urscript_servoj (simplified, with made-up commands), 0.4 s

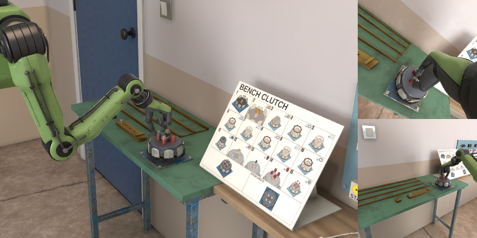R joints 9 -3 118 -87 -4, 505 -136 102, 4 0 -100, 100 6 4, 8, tips 15 31 124, 16 63 125, 6 44 74, -10 40 66. Torso joints 714. Base. Camera -259 -1571 844, 47 79 -40, 86 -51 1
servoj([0.1490, -0.0476, 2.0657, -1.5270, -0.0725])
rq_move(235)
set_thumb([0.015, 0.031, 0.124])
set_index([0.016, 0.063, 0.125])
set_middle([0.006, 0.044, 0.074])
set_ring([-0.010, 0.040, 0.066])
set_torso([0.714])
set_base([0.000, 0.000, 0.0000])

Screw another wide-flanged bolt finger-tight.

servoj([0.1699, -0.0466, 2.0426, -1.5665, -0.0758])
rq_move(222)
set_thumb([0.015, 0.027, 0.124])
set_index([0.015, 0.067, 0.125])
set_middle([0.006, 0.044, 0.075])
set_ring([-0.010, 0.040, 0.067])
set_base([0.000, 0.000, 0.0002])
